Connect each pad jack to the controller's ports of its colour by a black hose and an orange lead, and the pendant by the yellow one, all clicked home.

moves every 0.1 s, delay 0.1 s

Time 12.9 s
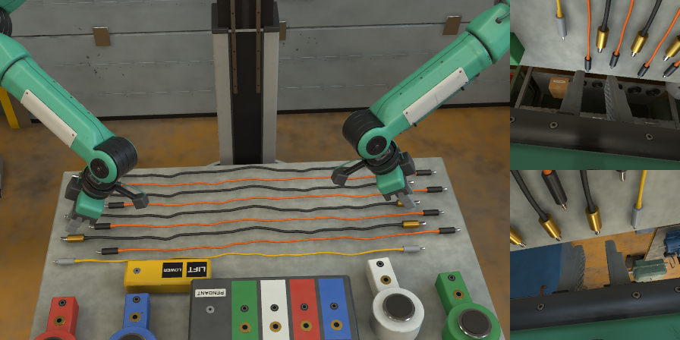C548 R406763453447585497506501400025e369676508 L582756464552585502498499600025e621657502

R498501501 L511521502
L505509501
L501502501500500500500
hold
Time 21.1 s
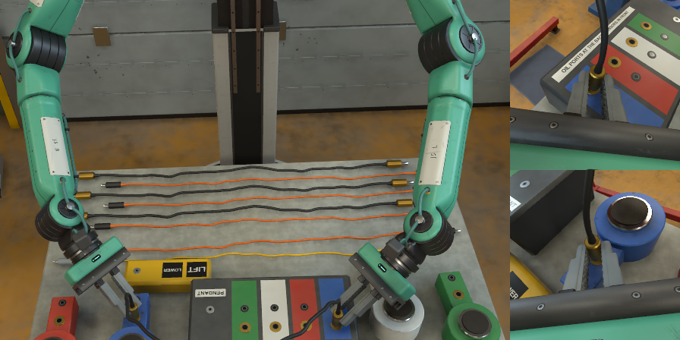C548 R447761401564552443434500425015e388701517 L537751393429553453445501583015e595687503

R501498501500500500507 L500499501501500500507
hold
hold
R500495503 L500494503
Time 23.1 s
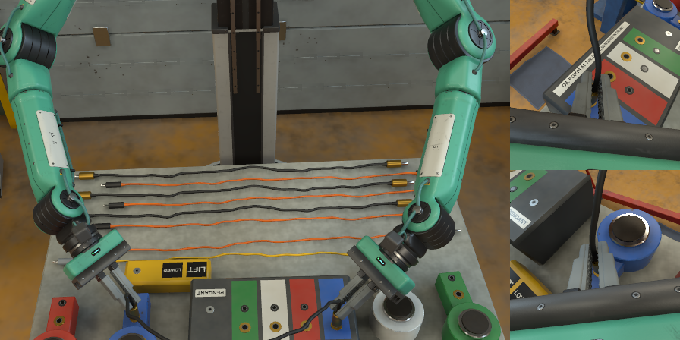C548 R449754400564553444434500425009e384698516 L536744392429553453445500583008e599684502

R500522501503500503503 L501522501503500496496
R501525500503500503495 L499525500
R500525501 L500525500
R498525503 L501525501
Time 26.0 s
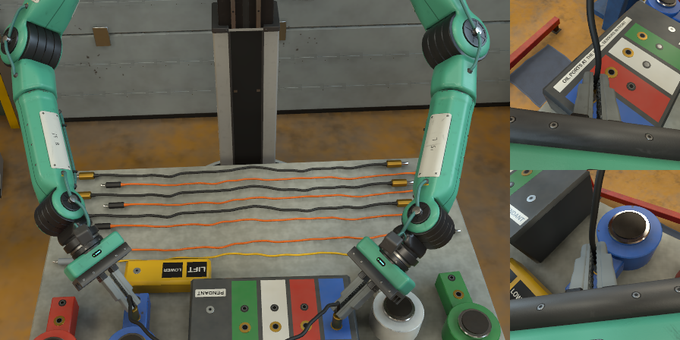C548 R449756400563553443434499425005e386698515 L536746392430554453444501583005e596684501

L498524498
R500523502 L499525501
L500525504
L501525503
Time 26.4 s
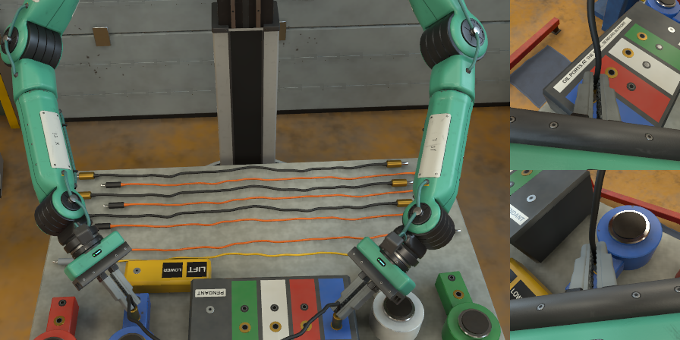C548 R449756400563553443434499425005e387698514 L536746392430553452444501583005e595685501

L502525500
L499525501
L495525501
L497525501
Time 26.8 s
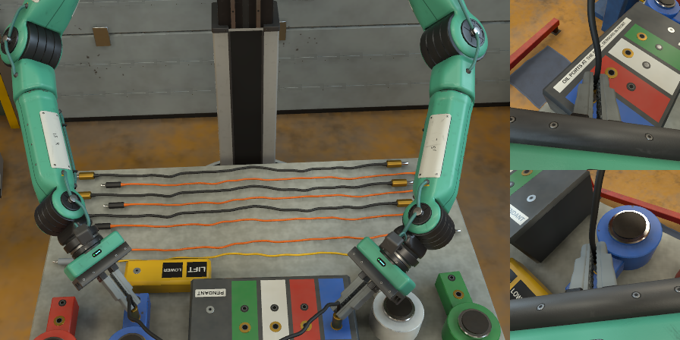C548 R449756400563553443434499425005e386698515 L536746392430553452444501583005e596685501

L499525501
hold
L499525501
hold
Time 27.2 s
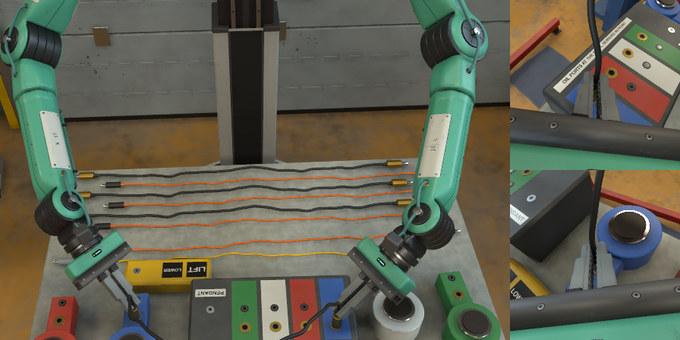C548 R449756400563553443434499425005e386698515 L536746392430553452444501583005e596685501

hold
R501515501503500501500 L500516501503500498500
R501507501502500500500 L500507501502500499500
R501501500501499500500 L500502500501501500500
R501498501500499500500 L500498501500501500500
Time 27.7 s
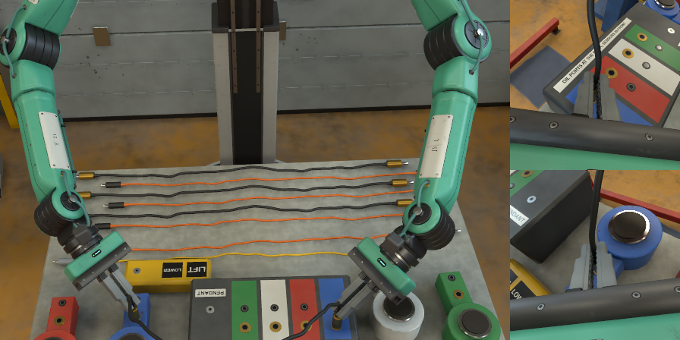C548 R449755400563553444434500425005e385699515 L536746392430553453445500583005e597685502

R501497501
L500497501
hold
hold
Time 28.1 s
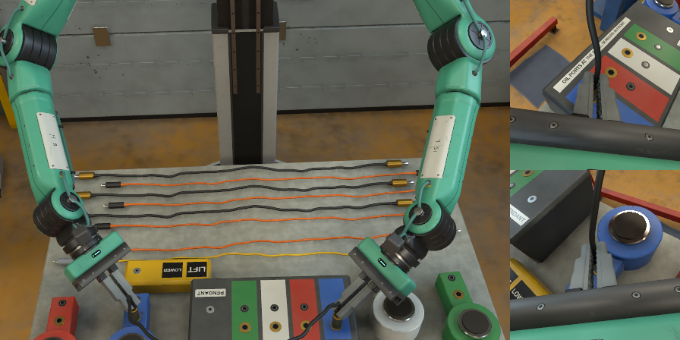C548 R449755400564553444434500425005e384698516 L536745392429553454445500584005e599685503

hold
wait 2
R501497501499500500516 L500498501499499501516
hold
hold
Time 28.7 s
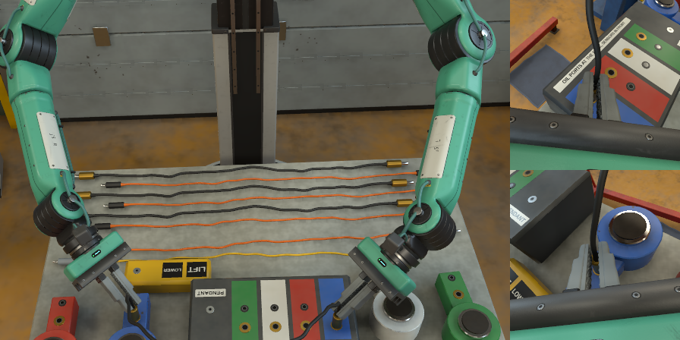C548 R449755400564553444434500425020e384698516 L536745392429553453445500583005e599685503

hold
R495498507 L505498508
R488494518501500501500 L513494518500501499500
R484491527502498505500 L520492527502502495500
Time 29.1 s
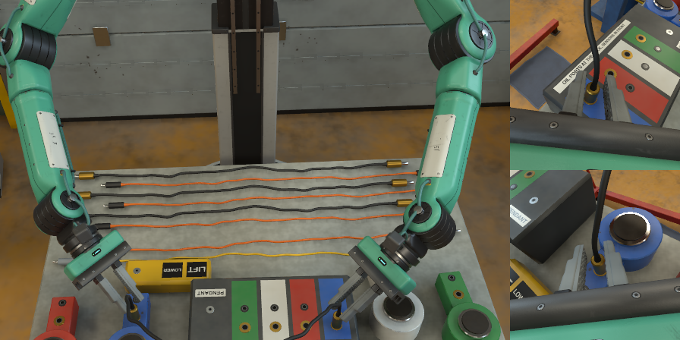C548 R448755401564553444434499425021e383698517 L537745393429553453445500583021e601685504

R485491529504495510503e473483508 L520493532503503489503
R486493526505494514500 L519495533504504485500
R486496524506493516500 L518498534506504484500
R486497525506493517500 L518500533506504484500e525468501
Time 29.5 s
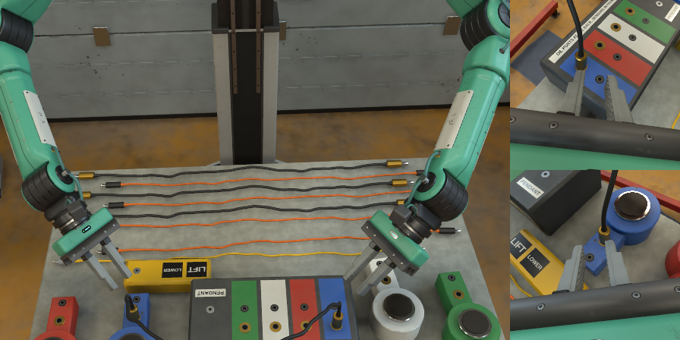C548 R441751412558564450439494421024e370690521 L545742406436564458448505585024e617677509

R486497526506493516500 L517501534506505484500e520470500
R486498527506493516500 L517501535506505483500
R486498527506493516500 L517501535505505483500
R487499527507494516500 L517502534505504483500
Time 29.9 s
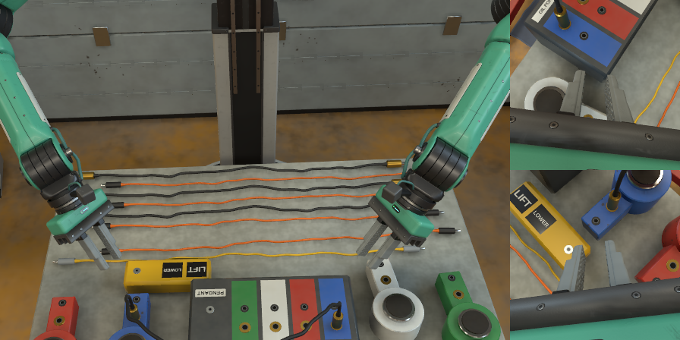C548 R434751422545580461449487415024e363682522 L552742420451581468455508589024e627663510

R487500526507494516500 L517504534506504484500
R487500525506493517500 L516505534506505484500
R486501526506493517500 L517506533506505483500
R486502526506493516500 L516506533506504483500
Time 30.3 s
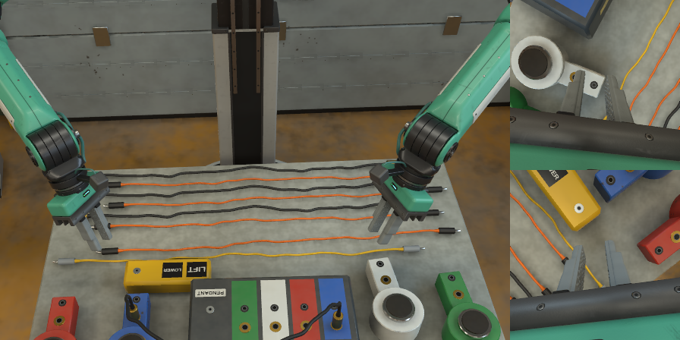C548 R428751433527592472461484409024e359677522 L559744435470593477464511592024e632657512

R485502526507493516500 L517506534505504484500
R486502526507494516500 L517507533505504484500
R487502525506494517500 L517508532506505483500
R486504525506493517500 L516509532506505483500
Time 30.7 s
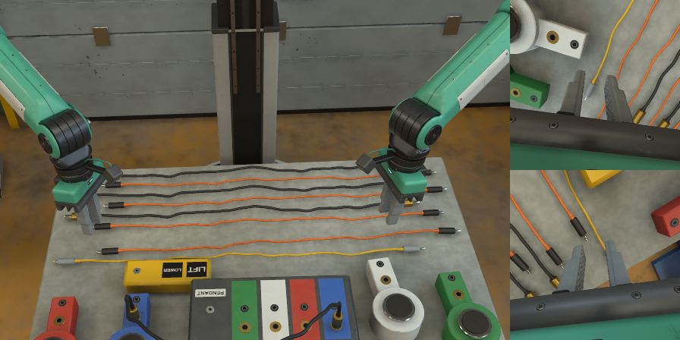C548 R422752444506598482474484405024e357674521 L566747448493599486472511595024e633654513

R485505525506493516500 L517510532506504483500
R486505525506494516500 L517511532506504483500
R486506524506494517500 L517511532505504484500e493502493
R486507523506493517500 L517513531505504484500
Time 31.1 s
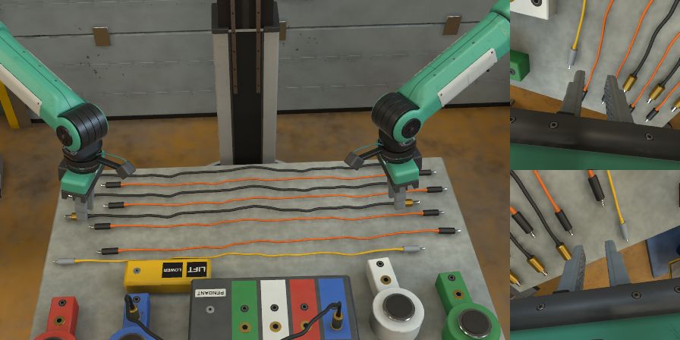C548 R415754454483598489488487402024e357673520 L573751462517598495481508598024e632654512

R486508523506493516500 L517514530505504483500
R486511522506494516500 L517516528506504483500
R486514521506494517500 L516519526506504483500
R489514517505495514500 L513519521504504486500
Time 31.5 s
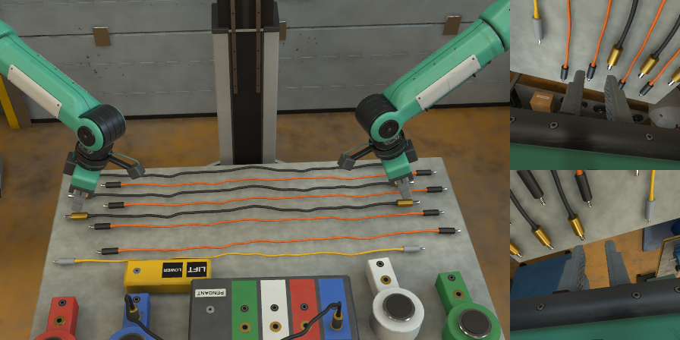C548 R409758463460592494500494400024e360675519 L580757475540592501489504599024e629657509

R494512510504497509500 L508516513503502492500
R497508505502498504500 L504510507501501496500
R500504503 L501504503
L500501502500500500500
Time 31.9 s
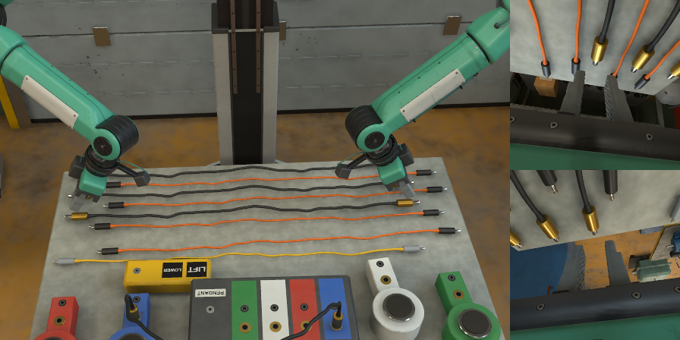C548 R406763468447585497506500400024e363678517 L584764481553585503493501600024e625662507

L500499501
hold
R500499500
hold
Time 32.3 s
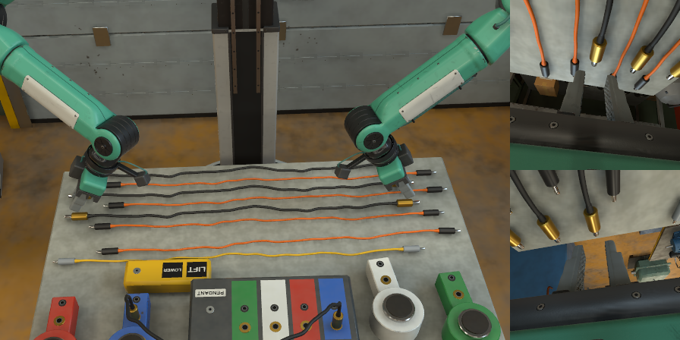C548 R406763468447585496506500400024e363679517 L584764481553585503493500600024e625662507

R500499500
R499500500
hold
R500499501
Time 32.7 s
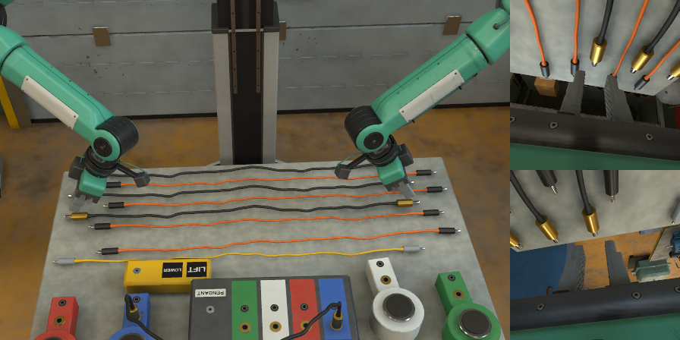C548 R405763468448585496506500400024e363679517 L584764481553585503493500600024e625662507

hold
L500500501
Le502509507
Le505519516
Le505524521
Le504523521
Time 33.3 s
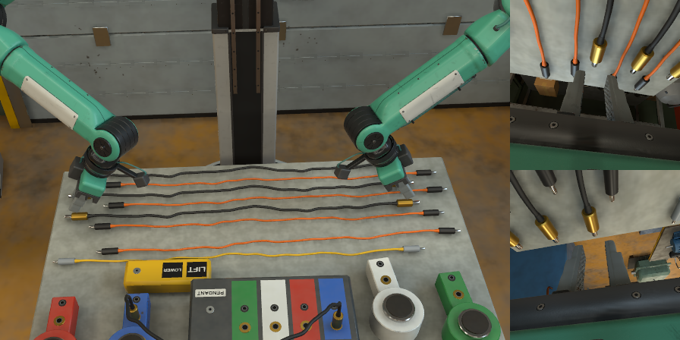C548 R405763468448585496506500400024e363679517 L584765481553585503493500600024e626666511

Le502523521
L500500501e501523521
Le499523521
Le498523521
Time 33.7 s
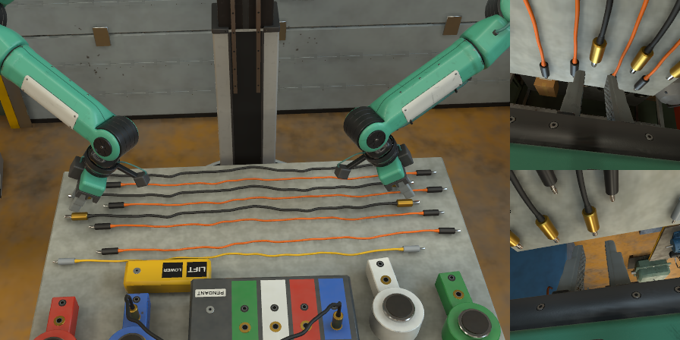C548 R405763468448585496506500400024e363678517 L584764481553585503493500600024e627675520

Le497518516
hold
hold
L500499501
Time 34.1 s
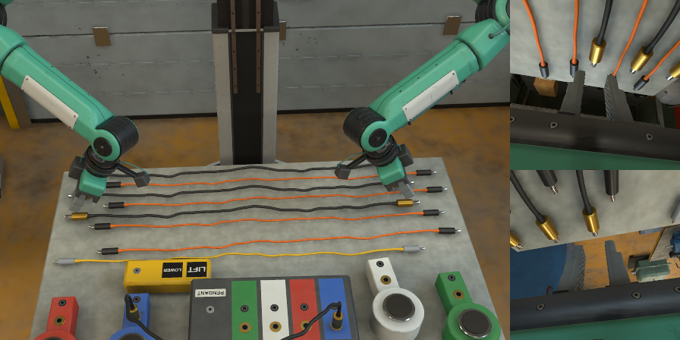C548 R405763468448585496506500400024e363678517 L584765481553585503493500600024e627682527

hold
hold
R500509501 L501508500
R500518501500500501500 L501517499501500500500
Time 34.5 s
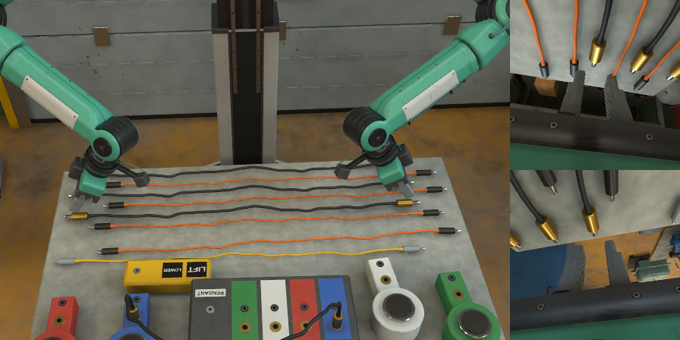C548 R405763468448585496506500400024e363678517 L584764481553585503493501600024e627682527

R501521501 L500520500
R501518501 L500518500
R500513501 L500514501
R500508502 L500509502
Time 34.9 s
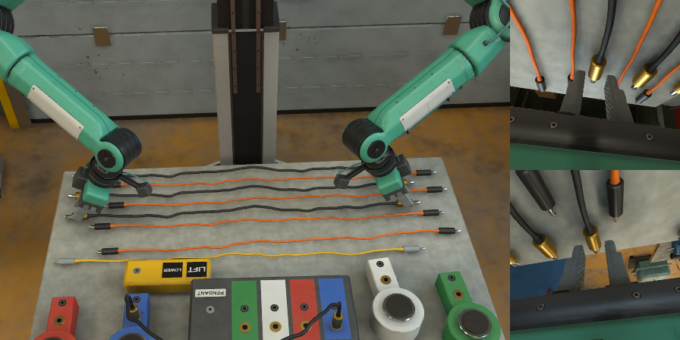C548 R405772467447585497506500400024e366682517 L585772480553585504493499600024e624685526

R500504501 L500504502
R500502501 L500502501
hold
hold
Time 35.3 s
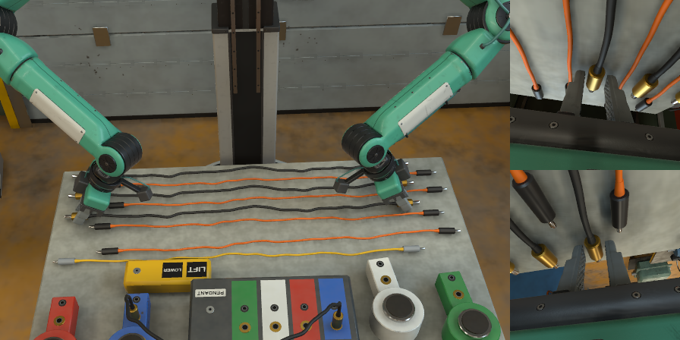C548 R405774468447585496506500400024e367683517 L585775480553585504493500600024e623686526

R501499501500500500476 L500499501499500500476
hold
R500499501
hold
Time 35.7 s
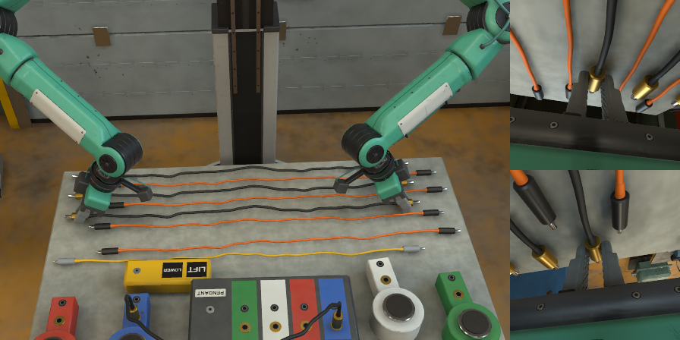C548 R406774468447585497506500400016e367683517 L584775480553585503493500600015e623686527

hold
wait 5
R501484500500502496500 L500488500500498503500
R501468497500505492500 L500477499500496506500
R503458493500508488500 L500472498500494510500
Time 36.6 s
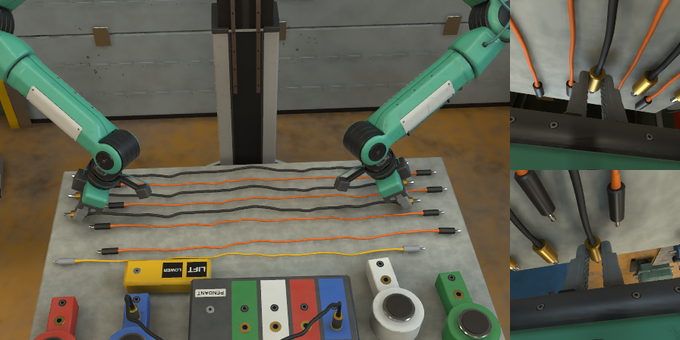C548 R406770467450587498504500400015e366682517 L584772480550586504492500600015e624685527

R505455489500509486500 L500472498499492513500
R507454484500510484500 L500471497499491515500
R509456480500511484500 L500472495499490515500
R512458476499511484500 L500472493498490514500
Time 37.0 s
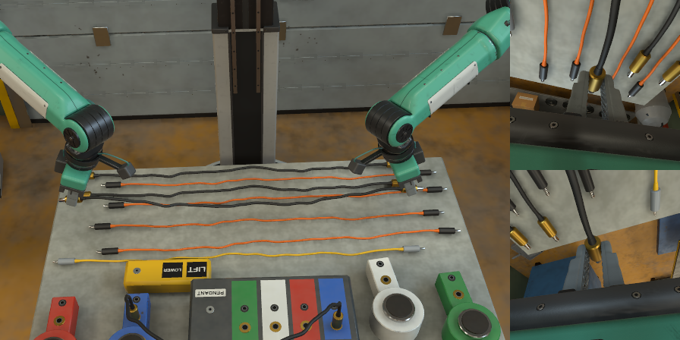C548 R408752462470595504491501400015e358673519 L584760478532594508480499598015e632678531

R515460472499511484500 L499472492498490514500
R518462470499511484500 L499471491498491515500
R521463468498511484500 L499471490497491515500
R525465466497511484500 L499471488497490514500
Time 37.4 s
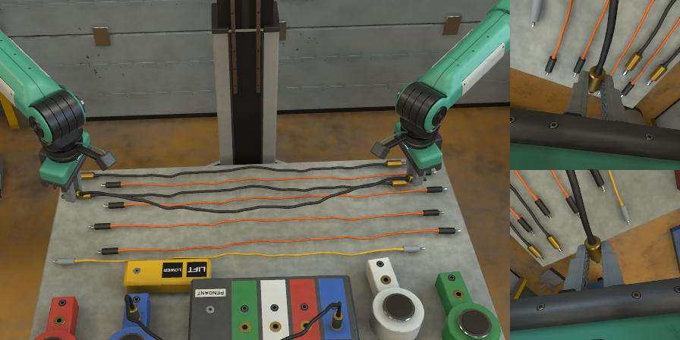C548 R415735449494600506475504403015e357668516 L584748474510599507467496594015e639672536

R528468464497512484500 L498471487497490514500
R532471462497512485500 L497471485496490514500
R535474461496511486500 L497472483496490513500
R539477462496511486500 L497472480496489513500
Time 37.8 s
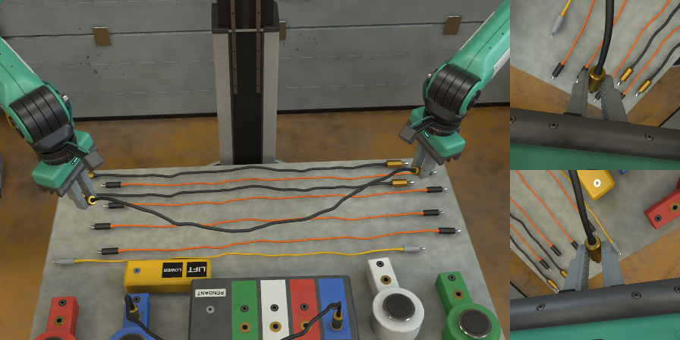C548 R428722433517598502460508409015e362668509 L583736468489599502454493588015e643666540

R542480463495511487500 L495471478495489513500
R545483465495510488500 L494471475495490513500
R546486467494510488500 L493473472494490513500
R548491469494509489500 L491476468493489513500
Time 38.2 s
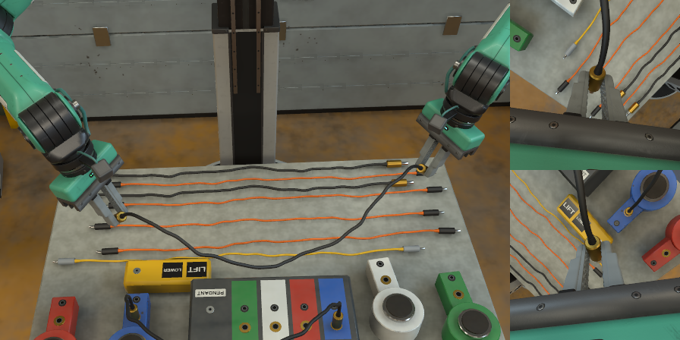C548 R447714418535593492448512415015e372671500 L581724457471595492442489581015e645663541

R550494470493509490500 L488480465493489512500
R552498473492509491500 L484490462492490511500
R552502476491508491500 L481501461490490510500
R552507478490507491500 L480516466489491510500
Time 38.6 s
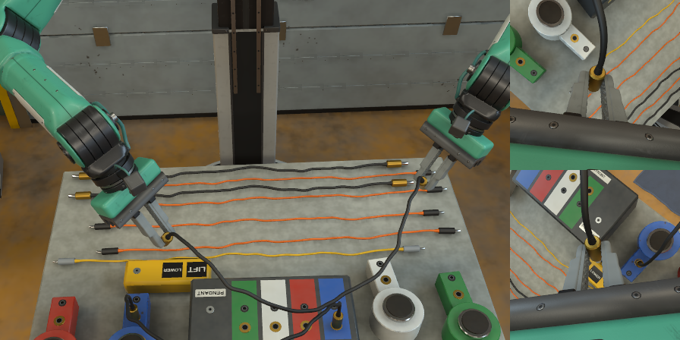C548 R469712405546586478439513422015e386676493 L576719441458587476432487572015e643666538

R552510481490507492500 L481527472488491509500
R551515484489506492500 L483535481486492508500
R550520486487506492500 L487538487485493508500
R546527488486505493500 L490539491484494507500
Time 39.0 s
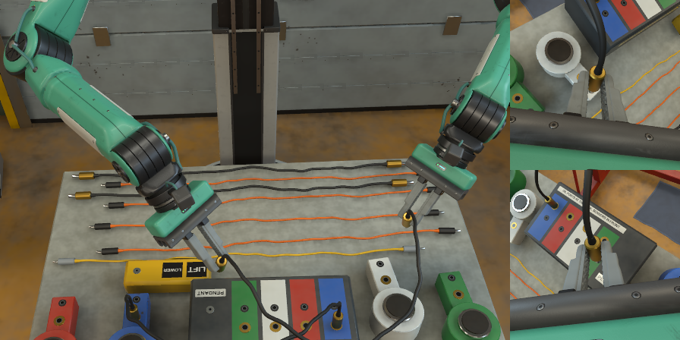C548 R492718397554575462434510426015e400683490 L569731429451575456425490565015e636676536

R542532490485505493500 L492538492484495506500
R534539490484505493500 L494537493484495506500
R525543491485504494500 L495535494485496505500
R513536494489503496500 L497528496489497503500
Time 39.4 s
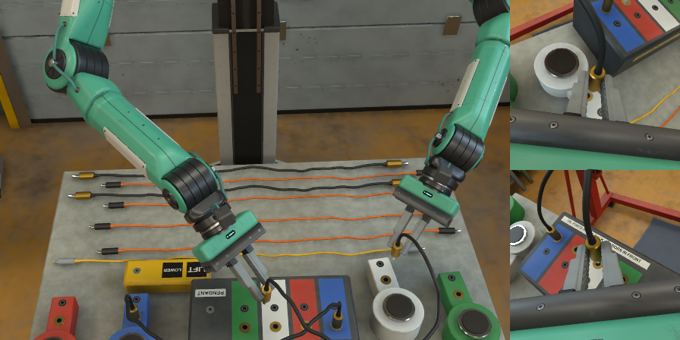C548 R509732391558559444429503430015e415693493 L566747425448558437421496561015e630688542

R504524497494502498500 L499519497494498501500
R499511500497500499500 L499509500497499500500
hold
hold
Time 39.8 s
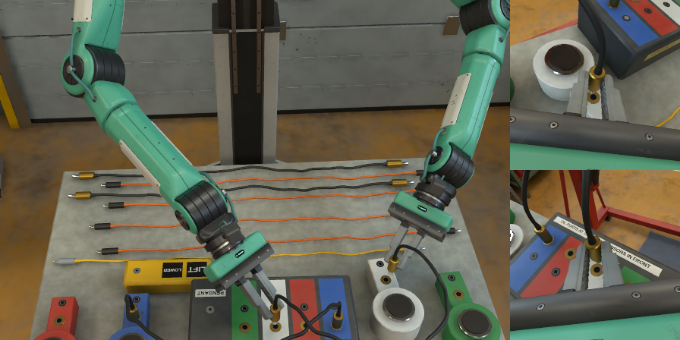C548 R512741390559552438428500431015e421698496 L566754424449551431419500559015e625695544

R499499502
hold
hold
hold
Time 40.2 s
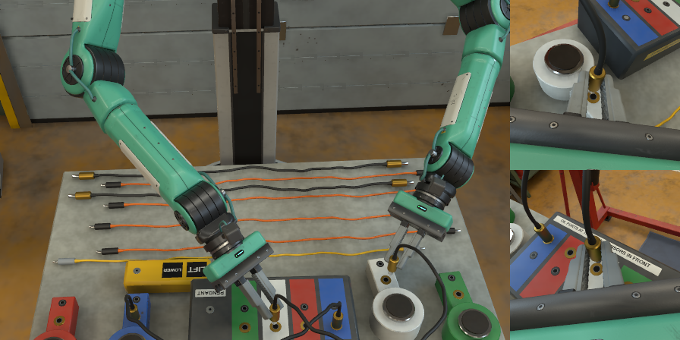C548 R511741390559552438428500431015e421698496 L566754424449551431419500559015e625695544

L498498501
hold
L498498501
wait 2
R500507505 L497506503
R500514508500500501500 L496513505501500499500
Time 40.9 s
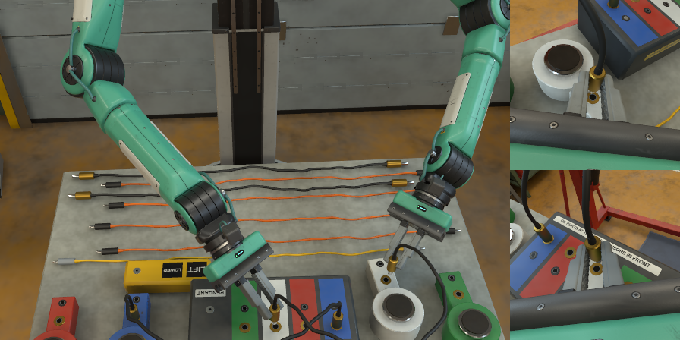C548 R511741390559552438428500431015e421697496 L566754424449551431419500559015e625695544

R501513506 L496513504
R501506501 L497507501
R501504500 L497504499
R501504500 L498504499
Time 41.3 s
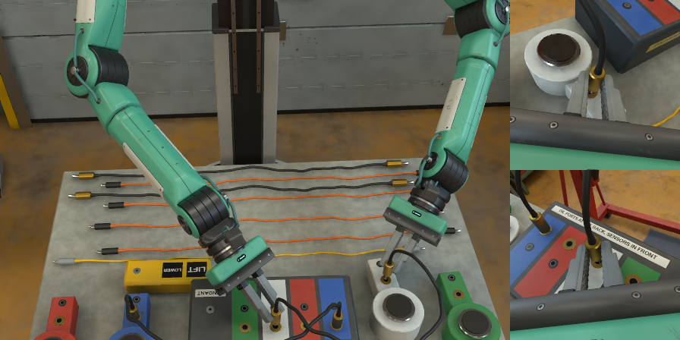C548 R512747391558553438428499431015e423699498 L565759424449552431420500559015e622697544

R500505501 L499506500
R499508501500501500500 L499508502
R499510501501501500500 L498509501
R499512501502500501500 L499512501502500499500
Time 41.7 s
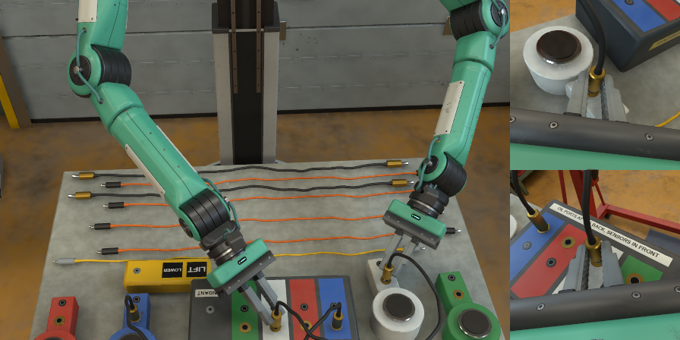C548 R512749391558553438427499431015e424699497 L565761424449551431419500559015e620698544

R499509501
hold
hold
R499503501 L499503501
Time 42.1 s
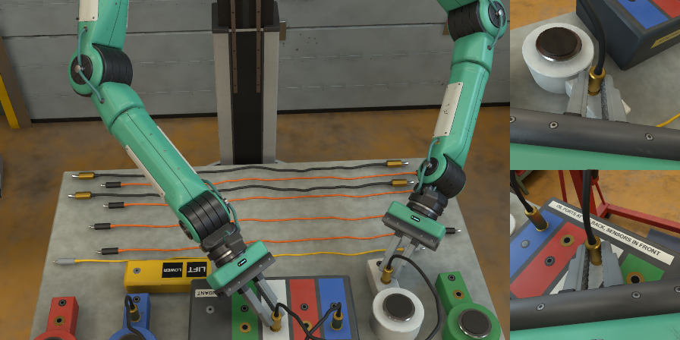C548 R512750391558553438427499431015e425698497 L565762424450552431419500559015e619699543

R500500501501500500510 L499500501500501500510
R500499501500500500507 L499499501500501500507
L499497501500500500500
hold
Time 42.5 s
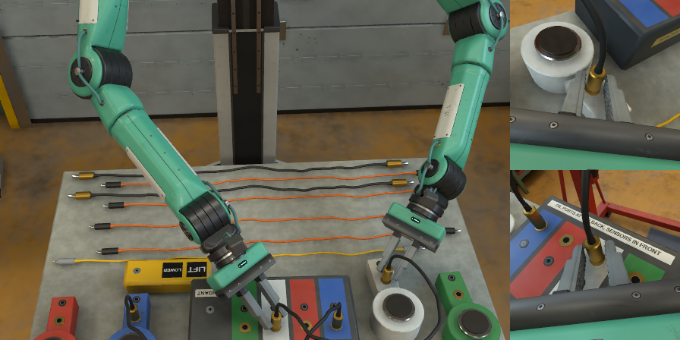C548 R513750391558553438427500431022e425699497 L565762424449552431420500560022e619699544

R499495503 L499495502
R500482501 L497483500
R502471498 L496471497501500499500
R502477498 L496477498
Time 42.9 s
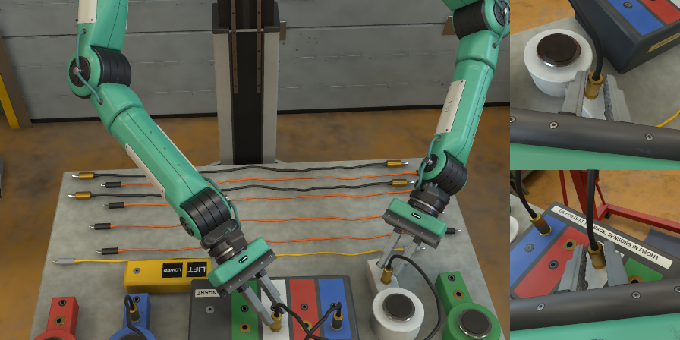C548 R513745391558553438427500431022e424699497 L564758423449552431420500559022e622697543

R500490500 L498490500
hold
L499498501
hold
R499500502500500499487 L498499501500500500487
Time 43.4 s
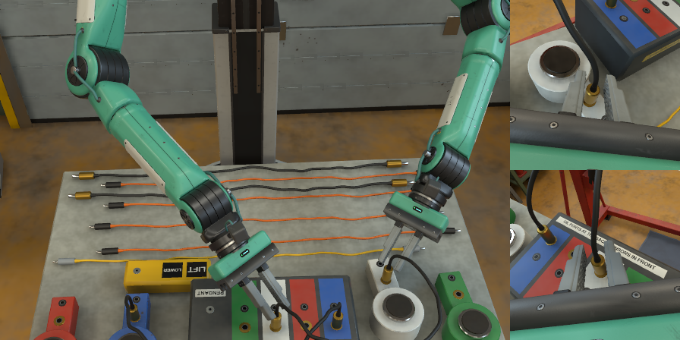C548 R513741390558553438427500431022e423698497 L564754423450553432420500559022e624694542

hold
hold
hold
R499499501 L499500501
R499505501500500501500 L499505501500500499500
